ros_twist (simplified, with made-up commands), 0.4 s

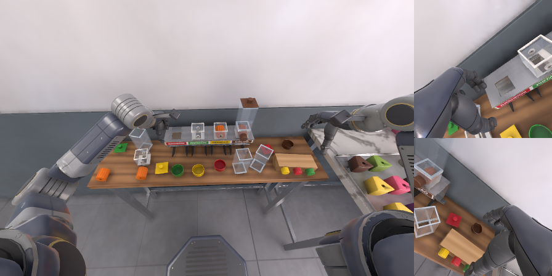R 420 -388 1045, 0 0 -100, 100 0 0, 96, tips 15 -12 123, 21 106 124, 4 106 125, -13 107 122, -28 104 102. L 521 158 983, 0 -1 -100, -100 0 0, 58, tips 15 -10 124, 24 -83 125, 6 -83 126, -10 -41 66, -21 -40 59. Base. Camera 111 -4 1419, 65 -3 -76, -4 -100 0

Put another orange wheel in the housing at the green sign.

right_twist: {linear: {x: 0.000, y: 0.001, z: 0.000}, angular: {x: 0.00, y: 0.00, z: 0.00}}
right_gripper: {position: 0.096}
right_thumb: {thumb_x: 0.000, thumb_y: 0.000, thumb_z: 0.000}
right_index: {index_x: 0.000, index_y: 0.000, index_z: 0.000}
right_middle: {middle_x: 0.000, middle_y: 0.000, middle_z: 0.000}
right_ring: {ring_x: 0.000, ring_y: 0.000, ring_z: 0.000}
right_little: {little_x: 0.000, little_y: 0.000, little_z: 0.000}
left_twist: {linear: {x: -0.064, y: 0.214, z: -0.064}, angular: {x: 0.02, y: -0.01, z: -0.02}}
left_gripper: {position: 0.058}
left_thumb: {thumb_x: 0.000, thumb_y: 0.000, thumb_z: 0.000}
left_index: {index_x: 0.000, index_y: 0.000, index_z: 0.000}
left_middle: {middle_x: 0.000, middle_y: 0.000, middle_z: 0.000}
left_ring: {ring_x: 0.000, ring_y: 0.000, ring_z: 0.000}
left_little: {little_x: -0.001, little_y: 0.003, little_z: 0.002}
cmd_vel: {linear: {x: 0.000, y: 0.000}, angular: {z: 0.000}}
